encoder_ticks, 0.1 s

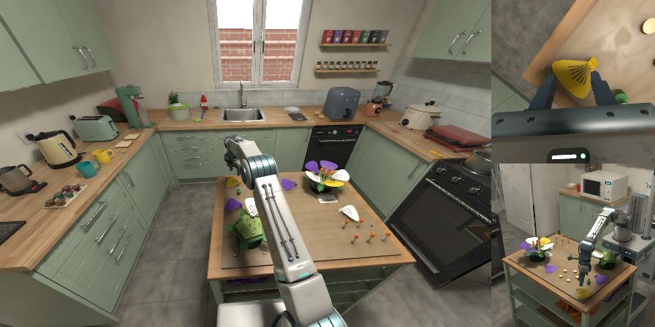R joints -14 58 1 51 -5 60 59, 773 160 100, 21 -2 -98, -67 -73 -13, 50. Torso joints 580. Base. Camera 11 145 707, 81 -5 -59, -6 -100 0
1894,2711,2055,2627,1990,2726,2724,50,580,0,0,2048

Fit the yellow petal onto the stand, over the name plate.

1876,2745,2009,2556,2019,2812,2895,45,580,0,0,2048
